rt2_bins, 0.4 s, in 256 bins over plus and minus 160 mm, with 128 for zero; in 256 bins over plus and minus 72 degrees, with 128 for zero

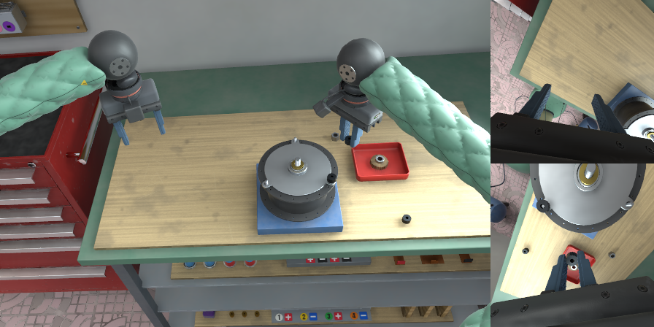R 700 -456 189, -1 0 -100, 81 58 -1, 18. L 741 -3 249, 0 0 -100, 23 -97 0, 70. Camera 58 -214 930, 64 0 -77, -10 -99 -8

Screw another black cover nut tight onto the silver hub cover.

0 161 191 130 128 128 180 254 128 129 128 128 128 128 92
